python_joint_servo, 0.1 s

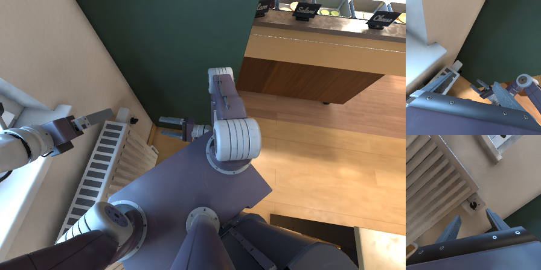R joints 31 104 114 101 99 -102, 364 -75 612, 71 70 0, 30 -30 90, 70. L joints 14 -18 142 55 47 111, 346 98 910, 46 -50 -73, -41 -85 32, 110. Torso joints 467. Camera -14 -33 1352, 29 -21 -93, -58 -81 0
right.servo_j([0.543, 1.823, 1.991, 1.764, 1.724, -1.785])
right.gripper.move(0.070)
left.servo_j([0.246, -0.310, 2.480, 0.958, 0.823, 1.933])
left.gripper.move(0.110)
torso.move(0.467)

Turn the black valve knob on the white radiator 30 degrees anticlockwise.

finish()
